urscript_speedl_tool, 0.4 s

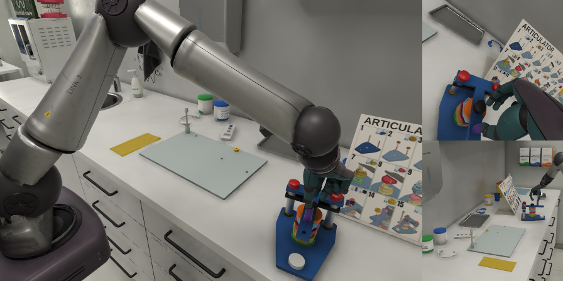R 227 382 432, -1 100 -1, 74 1 67, 30, tips 15 24 125, 24 69 126, 7 69 125, -10 40 66, -21 39 59. Base. Camera 549, 0 48 88, 100 1 0

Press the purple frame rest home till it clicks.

speedl(in_tool([0.000, 0.000, -0.002, 0.00, 0.00, 0.00]), a=5)
rq_move(184)
set_thumb([0.001, 0.003, -0.001])
set_index([0.000, 0.000, 0.000])
set_middle([0.000, 0.000, 0.000])
set_ring([0.000, 0.000, 0.000])
set_little([0.000, 0.000, 0.000])
set_base([0.000, 0.000, 0.000])
